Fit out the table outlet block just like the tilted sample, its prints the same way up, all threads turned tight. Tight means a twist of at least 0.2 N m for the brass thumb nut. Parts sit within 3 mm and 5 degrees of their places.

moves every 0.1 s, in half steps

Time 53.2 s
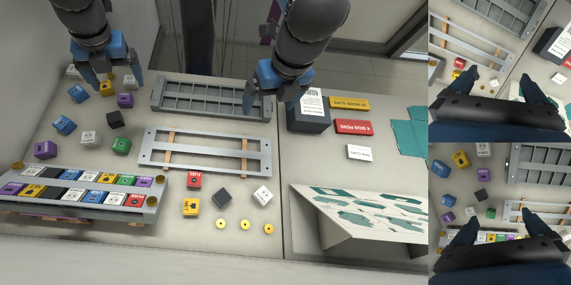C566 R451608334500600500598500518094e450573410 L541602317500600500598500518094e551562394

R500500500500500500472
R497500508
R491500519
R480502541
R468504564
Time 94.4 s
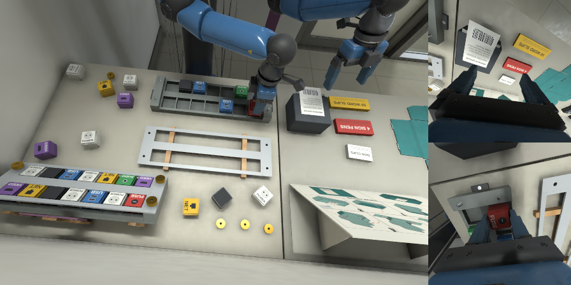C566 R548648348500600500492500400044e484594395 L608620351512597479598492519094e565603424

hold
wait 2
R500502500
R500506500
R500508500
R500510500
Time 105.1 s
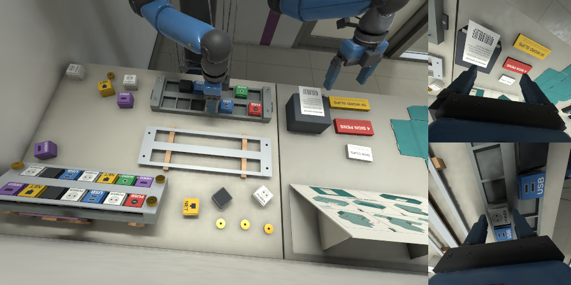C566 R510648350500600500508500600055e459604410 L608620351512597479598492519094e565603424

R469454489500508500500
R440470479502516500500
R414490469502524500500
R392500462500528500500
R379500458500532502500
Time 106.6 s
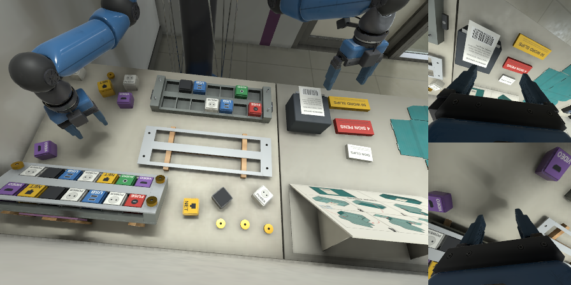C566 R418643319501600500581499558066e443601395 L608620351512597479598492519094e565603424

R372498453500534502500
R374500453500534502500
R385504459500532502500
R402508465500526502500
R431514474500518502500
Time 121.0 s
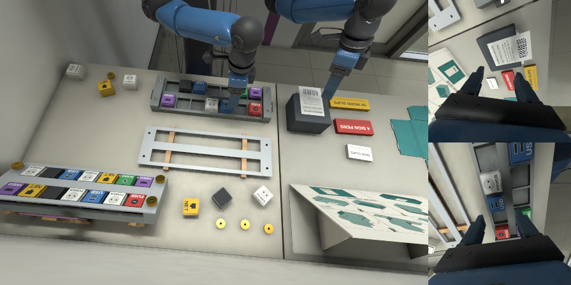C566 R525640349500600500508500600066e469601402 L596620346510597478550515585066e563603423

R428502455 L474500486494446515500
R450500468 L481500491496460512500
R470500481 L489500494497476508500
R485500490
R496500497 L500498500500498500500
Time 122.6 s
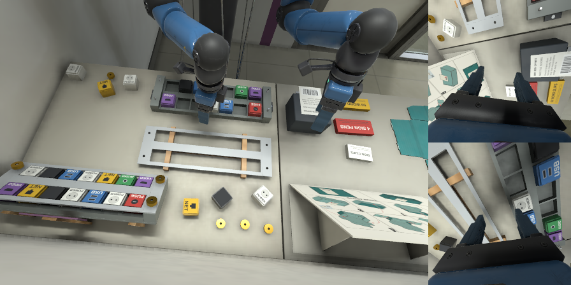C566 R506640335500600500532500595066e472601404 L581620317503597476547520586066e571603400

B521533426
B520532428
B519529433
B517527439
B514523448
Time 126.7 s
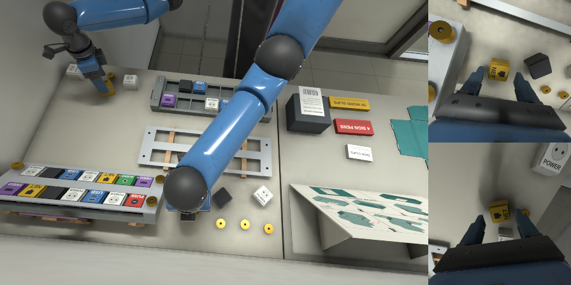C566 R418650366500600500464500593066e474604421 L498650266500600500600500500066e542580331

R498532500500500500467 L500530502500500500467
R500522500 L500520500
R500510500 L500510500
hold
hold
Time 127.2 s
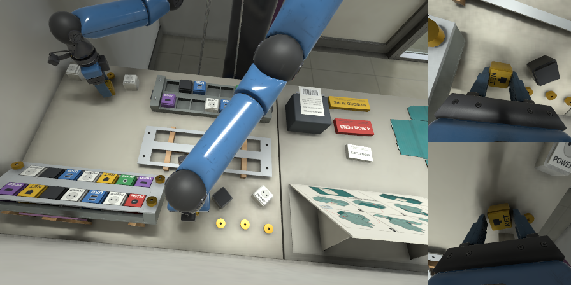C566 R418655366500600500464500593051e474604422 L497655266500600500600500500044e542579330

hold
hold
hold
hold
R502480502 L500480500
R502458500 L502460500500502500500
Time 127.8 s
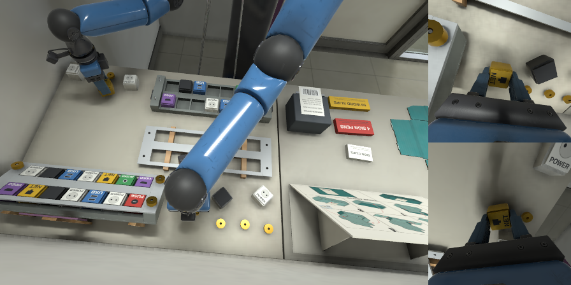C566 R418652366500600500464500593044e474604422 L497652266500600500600500499044e542580331

R510440498500504500500 L503440507500504500500
R525432496500506500500 L505430519500508500500
R550444493500508500500 L510442542500520500500
R570464488500512500500 L518464567500532500500
R589482485500516500500 L526484595500544500500
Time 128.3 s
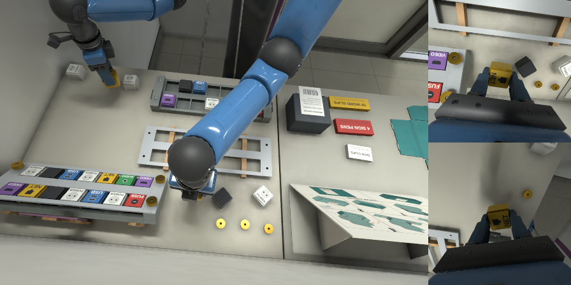C566 R430638363499600500472500596044e476604423 L501638278500600499598500480044e547588340

R600494482498518498500 L532496614500552500500
R604500481498520498500 L533500622500556500500
R604502481500520498500 L534500622502558498500
R604502481500520498500 L534502622502558498500
R602502481498520498500 L533502622502558498500
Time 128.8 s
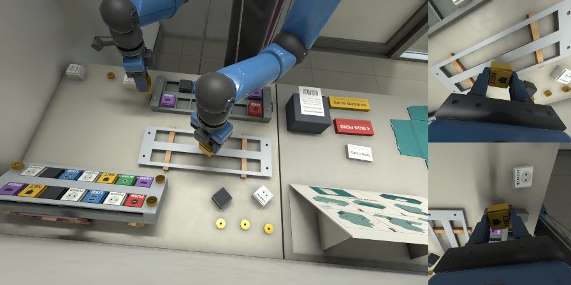C566 R459638358499600500490500600044e481604430 L510638311500600499574500433044e561601364

R602500479498518498500 L533502622502558500500
R602500481500518498500 L533502622500558500500
R594502481500518498500 L532502624500558500500
R579506483500516498500 L534500624502558498500
R556522488500510498500 L533500622502556498500
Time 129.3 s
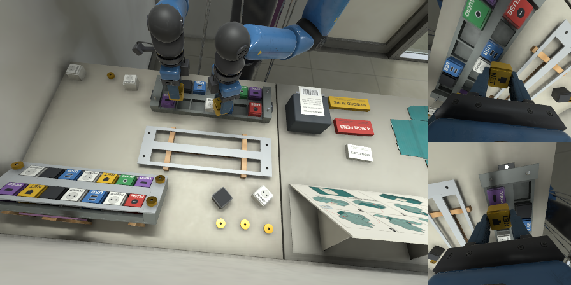C566 R483639353499600500506500600044e479604430 L519638344500600499528499404044e581604384

R533540493500506498500 L531502616502556500500
R515546496 L528502601502548500500
R504540499 L522506582502538500500
R500524500 L514524553502526498500
L506542527502514498500
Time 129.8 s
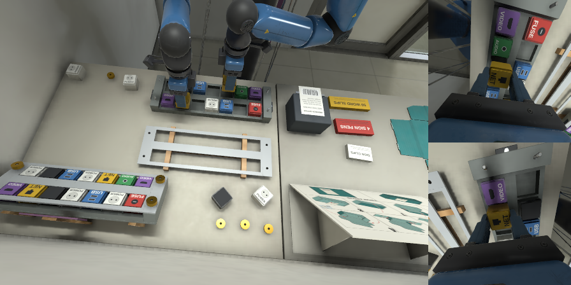C566 R486648353500600500508500600044e479604431 L525641366500600500493500400044e599602389

L502548510
L500542502
L500524500
hold
hold
hold
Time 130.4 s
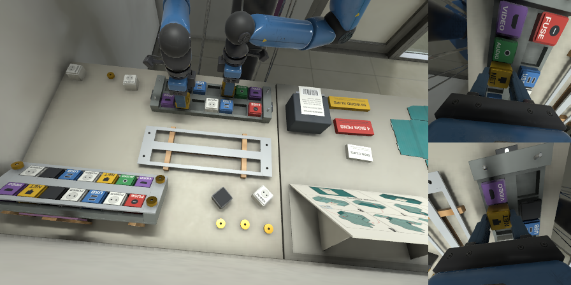C566 R486648353500600500508500600044e479604431 L525648367500600500492500400044e601601389

hold
R500500500 L500500500
R500504500 L498504500
R500508500 L498508500
R500510500 L498510500
R500510500 L500510500
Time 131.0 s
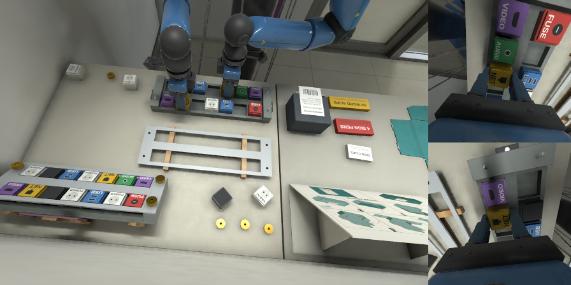C566 R486650353500600500508500600044e479604431 L525650367500600500492500400044e601601389

R500510500 L500510500
R500510500 L500510500
R500510500 L500510500
R500510500500500500511 L500510500500500500511
L500506500
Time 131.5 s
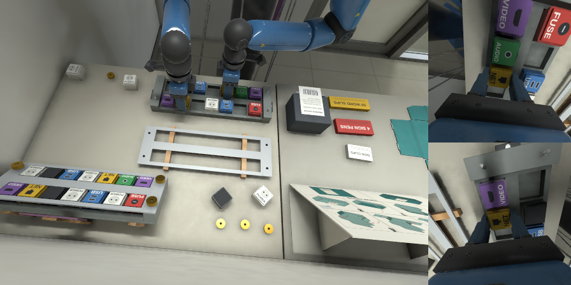C566 R486653353500600500508500600044e479604432 L525653367500600500492500400044e601601389

L500502500
R500500500
hold
hold
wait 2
R500482502 L500482500
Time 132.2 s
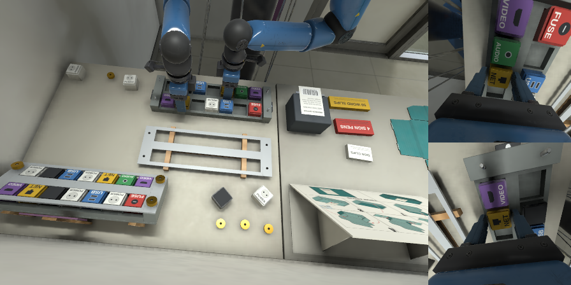C566 R486653353500600500508500600055e479604432 L525653367500600500492500400055e601601389

R498462502500502500511 L502462498500498500511
R487454504500506500500 L504452488500490500500
R471456508500514500500 L506454473500480500500
R441472518500528500500 L512472445500460500500
R413490526500540500500 L520490420500440500500
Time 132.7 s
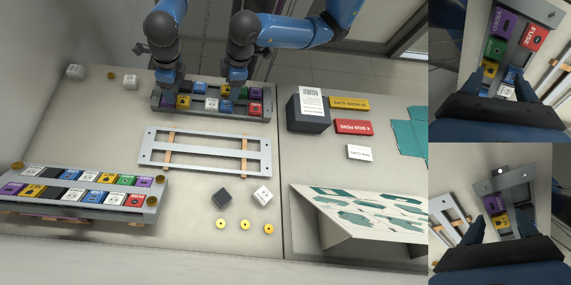C566 R476643356500600500524500597066e480604432 L527643357500600501515501401066e598602391

R392498533500550502500 L527498399498426500500
R377500536502556502500 L529502385498416498500
R371500538502560500500 L530502379498412498500
R371500538500560502500 L532500379498412500500
R371502538500560502500 L532500379498412500500
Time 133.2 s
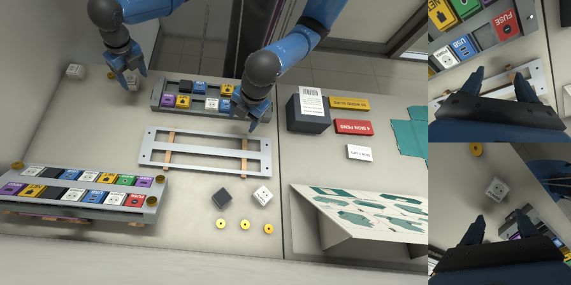C566 R446643365501600500566500575066e483604433 L535643329500600501577501436066e583604389

R371500538502560502500 L532500379500412498500
R371500538502560502500 L532500379500412498500
R371500538502560502500 L530500379498412498500
R369500537502560502500 L530500379498412498500
R371500538502558502500 L530502381498412500500
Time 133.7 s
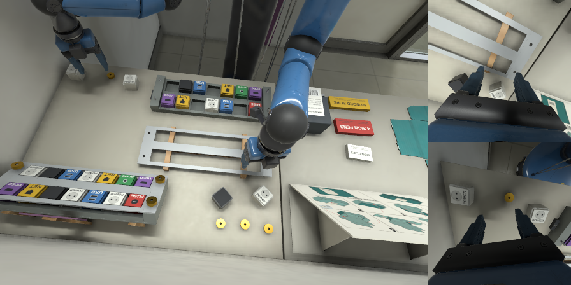C566 R408643377501600500598499521066e473604422 L544643293500600501597500523066e572603368

R384504535502554502500 L528504391498420500500
R401508530500546502500 L524508406498432498500
R428516520500532502500 L516516434498452498500
R456520512502520502500 L508522461498470500500
R481514505502510502500 L505516482
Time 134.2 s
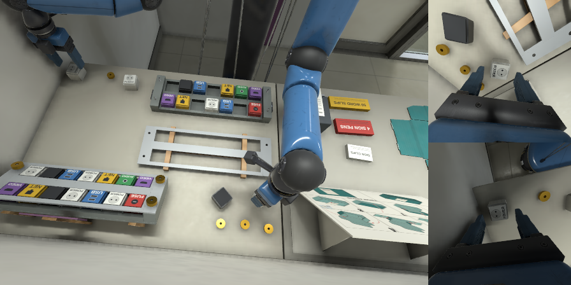C566 R388646383500600500599500490066e459601417 L549646275500600501577499564066e569598351

R496504501
L500500500498500500500
hold
R500502500
R500514500 L500512500500498500500
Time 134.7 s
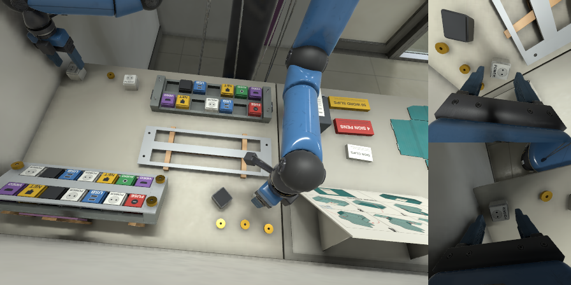C566 R387647383500600500599500489066e459601417 L549647274500600500576500565066e569598351

R500526500 L502524502
R502532500 L502532502
R500530500498500500467 L502532500500500500467
R500522500 L500522500
R500510500 L500510500
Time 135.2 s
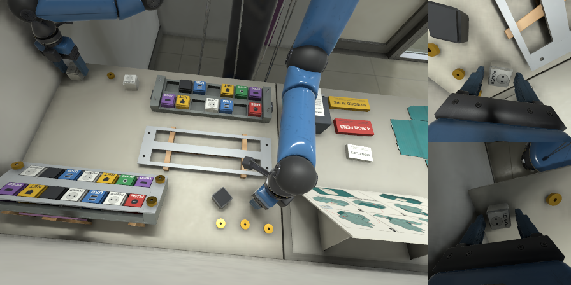C566 R387655383500600500599500489066e459602417 L549655274500600500575500566066e569599351

hold
hold
hold
hold
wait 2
R500480500 L500480502
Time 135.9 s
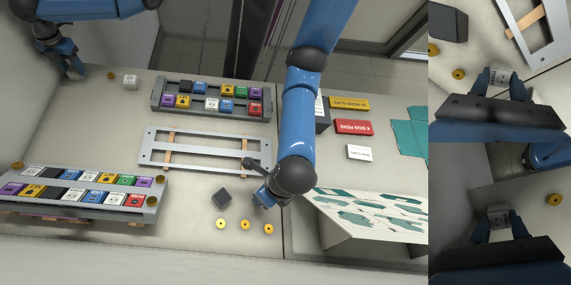C566 R387655383500600500599500489044e459602417 L549655274500600500575500566044e569599351

R502458500 L499458504
R512440500500494500500 L498440512500510500500
R529432496502486500500 L496432524500522500500
R556444492502472500500 L491444545500542500500
R580464490500458500500 L488464567500562500500
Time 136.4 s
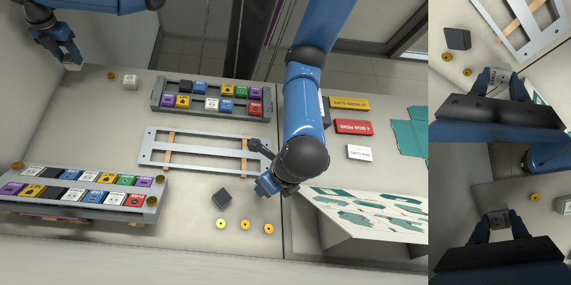C566 R394640382499600500600501501044e463602418 L548640280500600499586500551044e570600355

R601484489500448500500 L485484585500576500500
R613496486500442498500 L484494595502586500500
R617500485500438498500 L483498599502590500500
R617500485500438498500 L481500600500592500500
R617502485500438498500 L481502598500592500500
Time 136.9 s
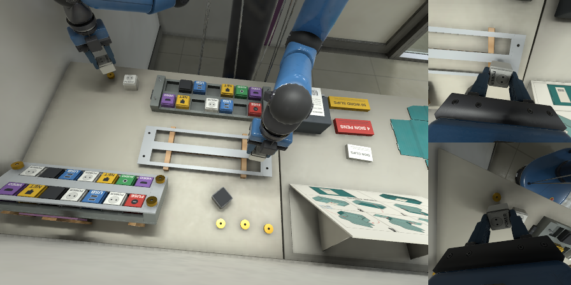C566 R424638378499600500585501553044e481604428 L544638306500600499596500473044e575604376

R617502485498438498500 L481502598502592498500
R617502485498438498500 L481500598502590498500
R618502483500438498500 L481500598502590500500
R616500483500438498500 L481500598502590502500
R613500484498440498500 L482500594500588500500
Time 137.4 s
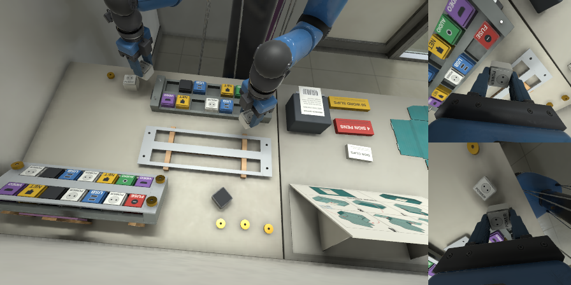C566 R457638373499600500540500591044e486603444 L539638333500600500541500409044e586603393

R599502486498450498500 L484502583500576500500
R578506489500460498500 L486506565502560500500
R550524491500474498500 L492522541502538500500
R525542494500486498500 L497542522502520500500
R511546496500494498500 L497546508502508500500
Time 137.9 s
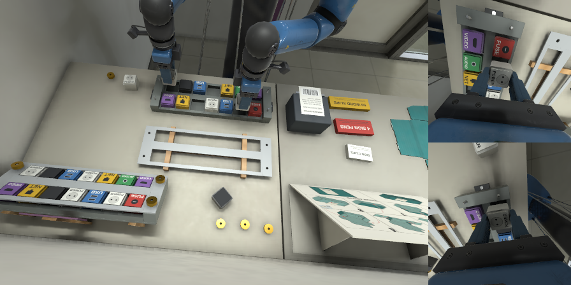C566 R475643371500600500509500600044e481602448 L536643349500600500493500400044e597601397

R504540499 L498540502
R500524500 L500524500
hold
hold
R500500500
hold
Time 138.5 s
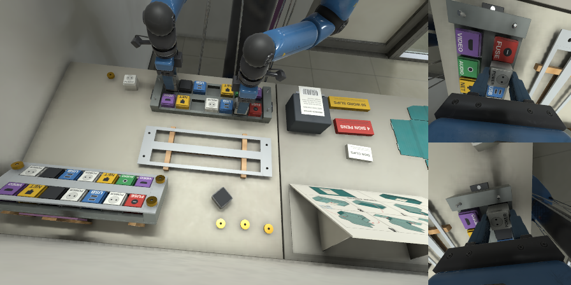C566 R475648371500600500508500600044e481601449 L536649349500600500492500400044e598601398

R500504500 L500504500
R500508500 L498508500
R500510500 L500510500
R500510500 L500510500
R500510500 L500510500
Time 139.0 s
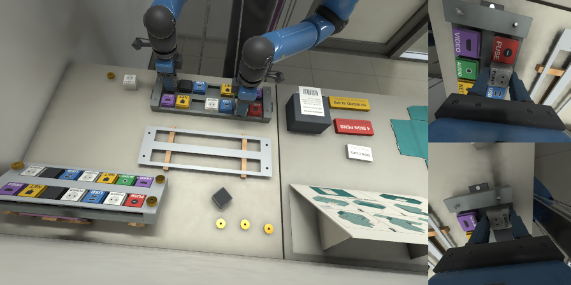C566 R475650371500600500508500600044e481601450 L536650349500600500492500400044e598601398

R500510500 L500508500
R500510500 L500508500
R500508500500500500511 L500510500500500500511
R500506500
L500502500
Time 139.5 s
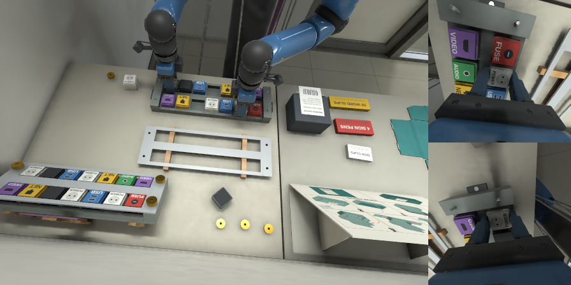C566 R475653371500600500508500600044e481601450 L536653349500600500492500400044e598601398

hold
hold
hold
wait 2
R500482500 L500482500
R496462499500500500511 L499462496500498500511
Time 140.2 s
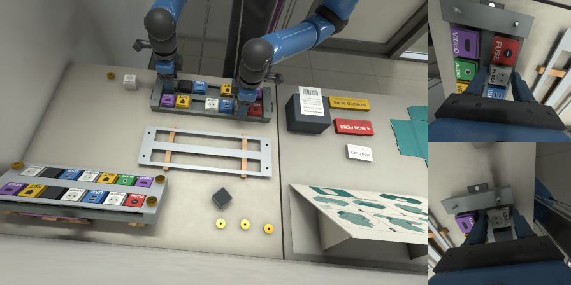C566 R475651371500600500508500600055e481601450 L536650349500600500492500400055e598601398

R484452502500498500500 L497454481500494500500
R465456503500496500500 L493456463500490500500
R441472503500494500500 L485470435500482500500
R418490506500494500500 L481490412500476500500
R406500506502492502500 L478500400500472500500
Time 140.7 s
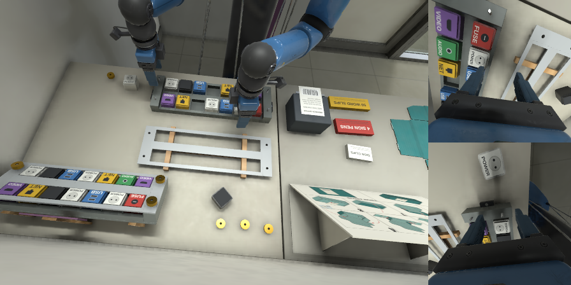C566 R460643372501600500503500600066e486602446 L532643332500600501508501400066e586604391

R402502508502490502500 L477500394500470498500
R408504507500492500500 L476498389498468498500
R420510506500494502500 L476498389498468500500
R443518506500494502500 L478500392498470500500
R465522503 L478500392498470500500
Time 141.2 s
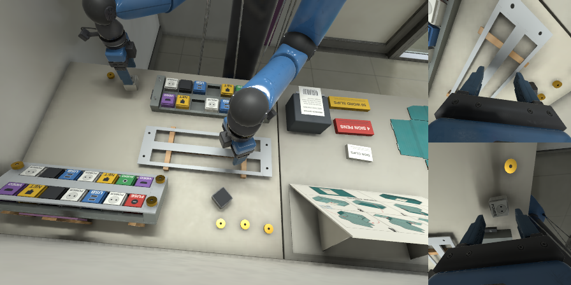C566 R440645374501600500497500600066e487604436 L526643305500600501535501406066e569603369

R484514500 L476500389498468500500
L476500391498468500500
L480502404500472500500
L484508419500476502500
L486516441498484502500
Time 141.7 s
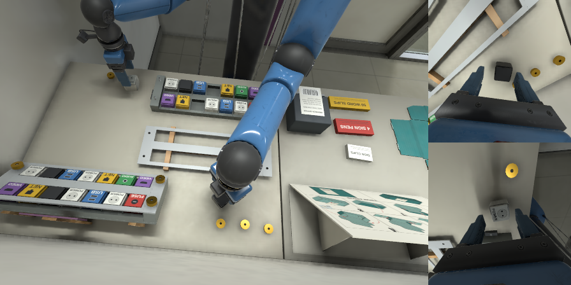C566 R438647373500600500496500600066e486604435 L520644275500600501560501420066e558595346

R502500502 L491522466498490500500
L496516487
hold
L500500500
hold
R500502500 L500502500
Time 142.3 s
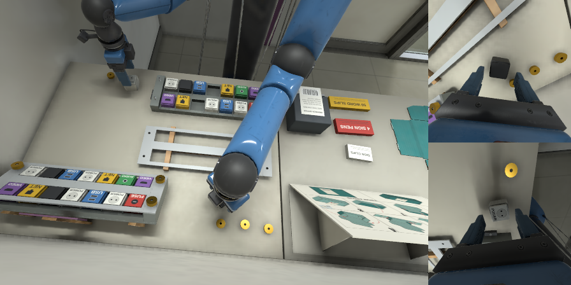C566 R438647374500600500496500600066e486604436 L519647272500600500563500422066e556592342

R498512500 L500512502
R498524500 L501524504500498500500
R500532500500502500500 L502532502
R500532500500502500467 L502532502500500500467
R500522500 L500520500
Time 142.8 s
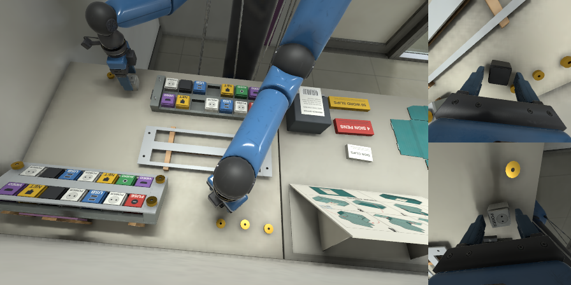C566 R438654374500600500497500600066e487604436 L519654273500600501563500423066e557593343

R500510500 L500510500
hold
hold
hold
hold
hold
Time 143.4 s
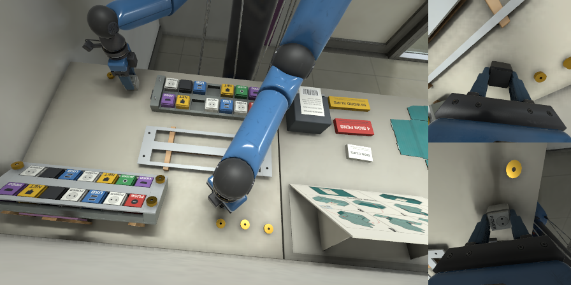C566 R438655374500600500497500600044e487604436 L519655273500600500563500422044e557593343

L500480500
L500460502
L497440508500502500500
L495430519500506500500
L487442545500512500500
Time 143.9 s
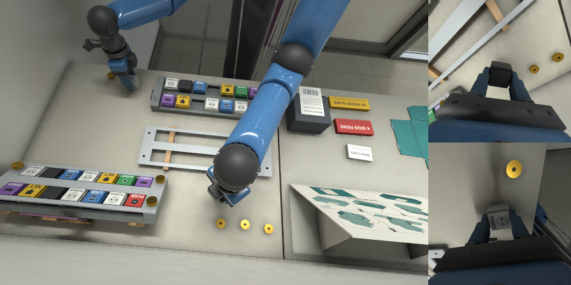C566 R438655374500600500497500600044e487604436 L518641276500600500560500420044e557594344

L481464572500520500500
L473484601500528500500
L468496621500532500500
L467500629500534500500
L465500630502536500500
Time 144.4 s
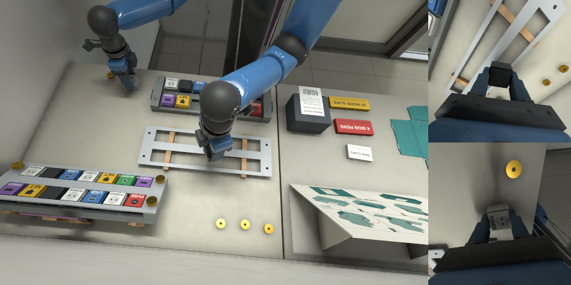C566 R438655374500600500497500600044e487604436 L511638303500600499539499408044e561601362

L465502630502536500500
L465502630502536500500
L465500628502536500500
L467500625502536500500
L472502609502530500500
